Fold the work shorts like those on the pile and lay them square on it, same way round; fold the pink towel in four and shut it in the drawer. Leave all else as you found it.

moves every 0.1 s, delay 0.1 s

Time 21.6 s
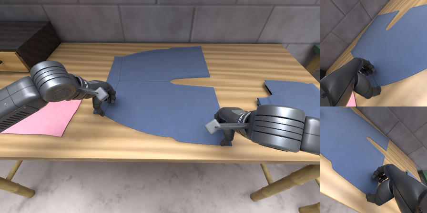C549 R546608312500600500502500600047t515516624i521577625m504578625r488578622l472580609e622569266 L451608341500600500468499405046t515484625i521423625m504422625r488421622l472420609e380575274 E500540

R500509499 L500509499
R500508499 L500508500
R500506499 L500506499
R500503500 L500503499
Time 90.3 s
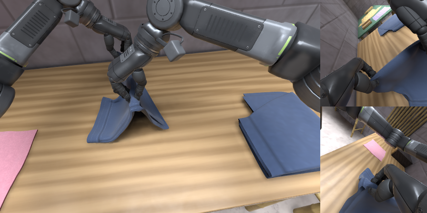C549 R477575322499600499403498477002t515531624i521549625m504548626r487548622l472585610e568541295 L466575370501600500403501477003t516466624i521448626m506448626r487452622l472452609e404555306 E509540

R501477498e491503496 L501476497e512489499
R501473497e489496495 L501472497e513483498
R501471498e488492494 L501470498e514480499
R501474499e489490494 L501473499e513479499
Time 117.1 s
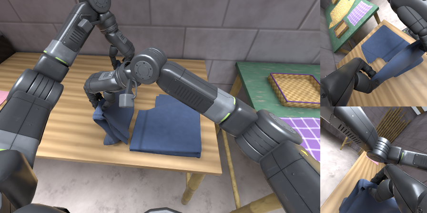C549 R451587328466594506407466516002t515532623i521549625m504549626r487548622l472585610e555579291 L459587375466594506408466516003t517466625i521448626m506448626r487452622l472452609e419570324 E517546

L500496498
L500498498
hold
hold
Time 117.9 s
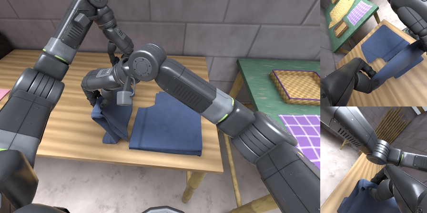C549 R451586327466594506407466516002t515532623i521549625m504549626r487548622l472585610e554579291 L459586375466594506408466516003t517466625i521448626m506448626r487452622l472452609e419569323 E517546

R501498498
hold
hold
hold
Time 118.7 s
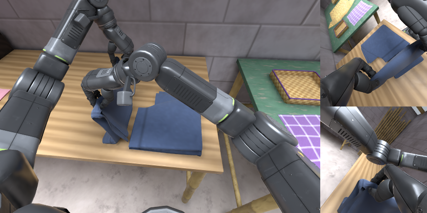C549 R452586327466594506408465516002t515532623i521549625m504549626r487548622l472585610e558578291 L461586375466594506408465516003t517466625i521448626m506448626r487452622l472452609e420568324 E517546

R523499497500500502500e528491500 L523499497501500502500e506491504
R524499496500500502500e529490498 L524498496501500502500e507490504
R524499496500500502500e529491497 L525498496e508489504
R525499496e526496495 L526498496500500501500e510488505
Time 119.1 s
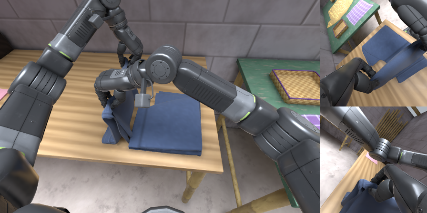C549 R461586326463593506409463517002t515532623i521549625m504549626r487548622l472585610e570574290 L469586374463593506408463516003t517466625i521448626m506448626r487452622l472452609e422564325 E517546

R526498496500500502500e523502494 L525498496500500502500e511488505
R526498496 L525497496
R526497496500500502500 L525497496501500501500
R525497496 L526497496501500501500
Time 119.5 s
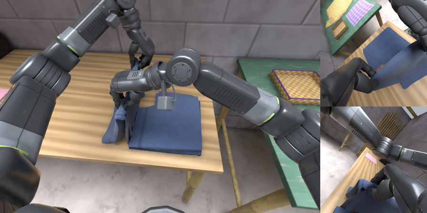C549 R471586325461592507410461517002t515532623i521549625m504549626r487548622l472585610e579575287 L479586373462592506409461516003t517466625i521448626m506448626r487452622l472452609e427561327 E517546

R525498496500499501500 L526498496501500502500
R525498496500499501500 L526497496
R526497496500500502500 L525497497500500502500
R526497496e517510487 L525497496500500502500
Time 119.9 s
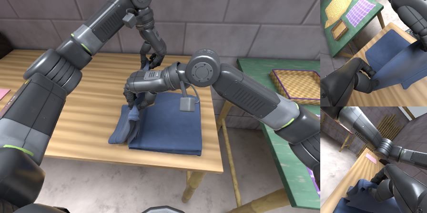C549 R481585324459591507410459516002t515532623i521549625m504549626r487548622l472585610e587578283 L489585372460591507410459515003t517466625i521448626m506448626r487452622l472452609e436560329 E517546

R525499496500500502500 L525498496501500502500
R523500496 L523499496
R520500497501500501500 L520500497501500502500
R512499498 L512499498500500501500
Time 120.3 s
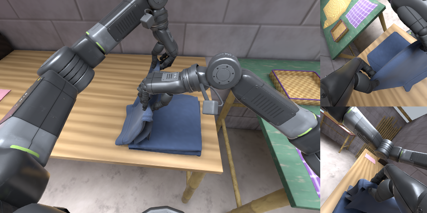C549 R490586323457590507411457516002t515532623i521549625m504549626r487548622l472585610e593582278 L498586371458590507411457515003t517466625i521448626m506448626r487452622l472452609e443559330 E517546

hold
hold
hold
L500499498
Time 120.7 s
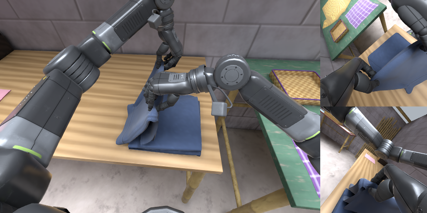C549 R492586323457590508411457516002t515532623i521549625m504549626r487548622l472585610e593582278 L500586371457590507411457515003t517466625i521448626m506448626r487452622l472452609e444558330 E517546

hold
hold
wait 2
R500499498500500501500
hold
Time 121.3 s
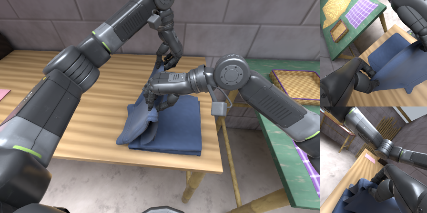C549 R492586323457590507411456516002t515532623i521549625m504549626r487548622l472585610e593582277 L500586371458590507411457515003t517466625i521448626m506448626r487452622l472452609e444559330 E517546

hold
R501498499
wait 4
R508500497 L509499497
R517501495 L517501496
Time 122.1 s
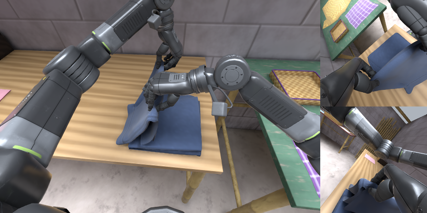C549 R492586323457590507412456516002t515532623i521549625m504549626r487548622l472585610e594582277 L500586371458590507411457515003t517466625i521448626m506448626r487452622l472452609e445559330 E517546

R523504494 L523503495
R524506495 L523506496
R522509496 L523509496
R521512497 L521512496
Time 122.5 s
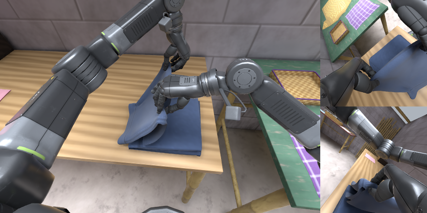C549 R500588321456590508412456516002t515532623i521549625m504549626r487548622l472585610e600585271 L509588369457590507411457515003t517466625i521448626m506448626r487452622l472452609e451559329 E517546

R520516497 L520515497
R519518497 L519518497
R519519497 L519520497
R519520497 L519520497
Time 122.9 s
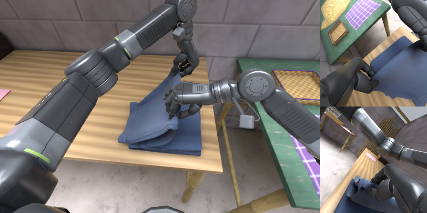C549 R508595320456590508412456516002t515532623i521549625m504549626r487548622l472585610e604589265 L517595368457590507411457515003t517466625i521448626m506448626r487452622l472452609e458562328 E517546

R518522497 L518521497
R517523497e509507485 L517522497
R517522497 L516522498
R516522497 L516522498
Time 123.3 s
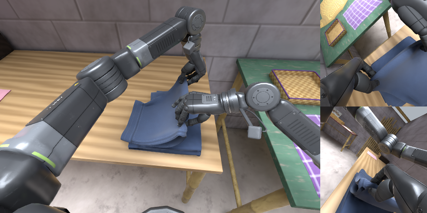C549 R516604320456590508412456516002t515532623i521549625m504549626r487548622l472585610e607592258 L524604368457590507411457515003t517466625i521448626m506448626r487452622l472452609e464565327 E517546

R515522498 L514522497
R513522498 L513521497
R512519498 L512519498
R510517498 L511517498
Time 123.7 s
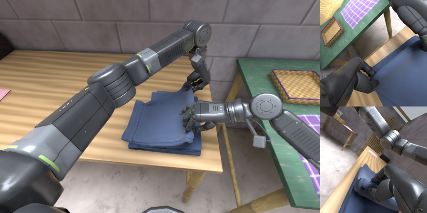C549 R522613319456590507412456516002t515532623i521549625m504549626r487548622l472585610e609596253 L530613367457590507411457515003t517466625i521448626m506448626r487452622l472452609e469569325 E517546

R506510498 L506510498
L501503499
hold
R499499499
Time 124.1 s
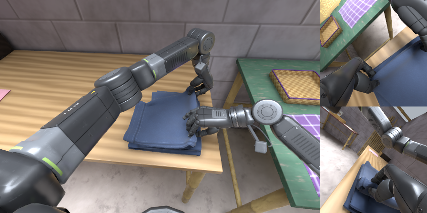C549 R524617319456590507412456516002t515532623i521549625m504549626r487548622l472585610e609597251 L532617367457590507411457515003t517466625i521448626m506448626r487452622l472452609e471570324 E517546

hold
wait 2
R498499500 L498499500
hold
hold
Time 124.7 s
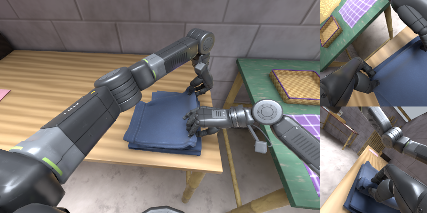C549 R524617319456590507412456516002t515532623i521549625m504549626r487548622l472585610e609597252 L532617367457590507411457515003t517466625i521448626m506448626r487452622l472452609e471570324 E517546

hold
R504503498 L503502498
R508507496 L507506496
R510509496 L509509496
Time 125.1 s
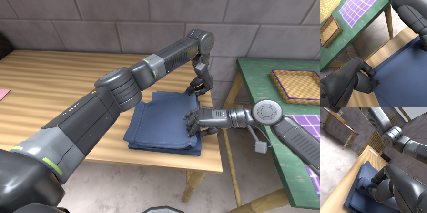C549 R525619318457590507412456516002t515532623i521549625m504549626r487548622l472585610e609597250 L533619366457590507411457515003t517466625i521448626m506448626r487452622l472452609e472570323 E517546

R509507497 L509508497e511497497
R507506498 L507507498e510496498
R505506499 L506504499e509496498
R504505499 L504504499e507497498
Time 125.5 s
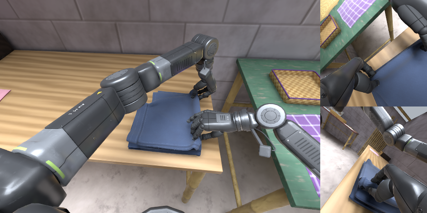C549 R528621318456590508412456516002t515532623i521549625m504549626r487548622l472585610e610598248 L537622366457590507411456515003t517466625i521448626m506448626r487452622l472452609e475569322 E517546

R504503499 L503502499e506496498
R503501499 L502501499e504496499
R501501499 Le503497499
L500500499
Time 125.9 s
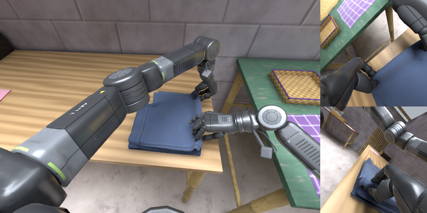C549 R530623318456590508412456516002t515532623i521549625m504549626r487548622l472585610e610599247 L538623366457590507411457515003t517466625i521448626m506448626r487452622l472452609e477568322 E517546

hold
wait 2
R500499499t506539481m502486492r500499500 Lt504457477i497526487l500499500
R501498499t504527489i499489494m501498496r499508501 L500498499t502470487i498514494m498503497r499491502l497492502
R501497499t501498500i500516502m500515500r499522502l500502500 L500497499t499500499i500487501m498483500r499479502l496478503e501494501
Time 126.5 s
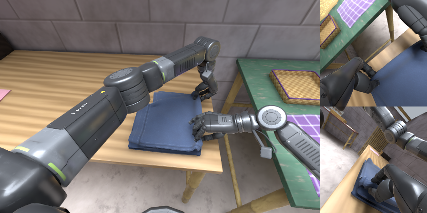C549 R530623318456590507412456516002t515532624i521549625m503549627r487549622l472585610e610599247 L538623366457590507411457515003t517466625i521447626m506448626r487452622l472451609e477568322 E517546

R501497499t500478501i500534501m500531501r500534500l500503499 L501496499t498524501i500470500m498472500r498465500l499468501e502492501
R501496499t500472501i499535499m500533499r499528500 L500495499t499530500i501466499m499470499r500474499l503471498e502492502
R501496499500500499500t500476500i499524497m501522498r501513499 L501496498t499527499i500476497r502487498l503482497
R500496499500500498500t500491500i500508498m501509498r501507498 L501496499500500498500t500510499i500492498m500491499r502493499l502491498
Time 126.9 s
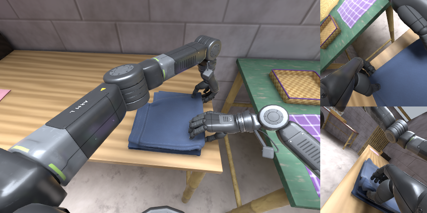C549 R531622318456590507412456516055t515512624i521583626m504581626r486582623l472588609e611598247 L539622365457590507411457515055t515488625i521416627m504419626r486419623l471417611e477565322 E517546

R500496499500500496500i500501500 L501496499500500496500t500501500i500501499m500498500
R501496500499500495500t500501500i500499500r501503499 L500496499499500495500
R502496500499500495500t500501500i500499500 L501496499499500495500
R502496499499500495500i500499500 L502496500499500495500e496497502
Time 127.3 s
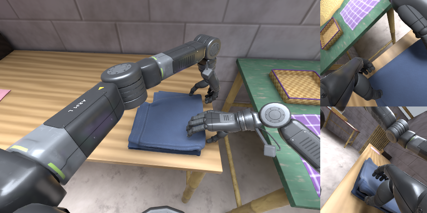C549 R532621318461592507409461516063t515508624i521586625m504586625r487586622l472588609e612596248 L540621365462592506409461516063t515492625i521414625m504414625r488415622l472411609e475566323 E517546

R502495499500500495500 L502495499499500495500
R503494499500500495500 L502494499500500496500
R503492499499500495500 L502493498499500495500
R503490499499500496500 L502490499499500495500
